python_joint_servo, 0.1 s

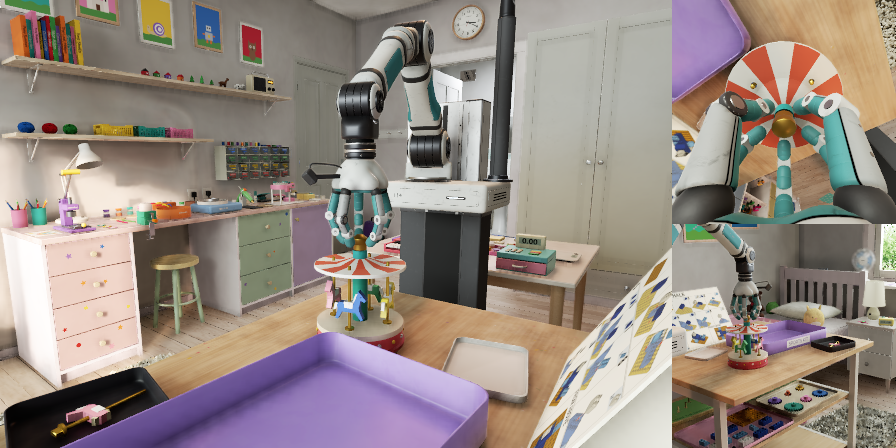R joints -11 38 85 0 57 -168, 642 121 209, 0 0 -100, -100 2 0, 47, tips 0 -31 147, 30 -10 147, 18 25 147, -19 26 146, -29 -10 146. Torso joints 657. Base. Camera 1311 545 362, -80 -58 -16, -58 81 -1
arm.servo_j([-0.198, 0.665, 1.485, 0.003, 1.002, -2.930])
arm.gripper.move(0.047)
arm.move_thumb(0.000, -0.031, 0.147)
arm.move_index(0.030, -0.010, 0.147)
arm.move_middle(0.018, 0.025, 0.147)
arm.move_ring(-0.019, 0.026, 0.146)
arm.move_little(-0.029, -0.010, 0.146)
torso.move(0.657)
base.move(0.000, 0.000, 0.000)

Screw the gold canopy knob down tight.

arm.servo_j([-0.197, 0.664, 1.486, 0.003, 1.001, -2.935])
arm.move_middle(0.018, 0.025, 0.146)
arm.move_ring(-0.019, 0.027, 0.146)
arm.move_little(-0.030, -0.010, 0.146)
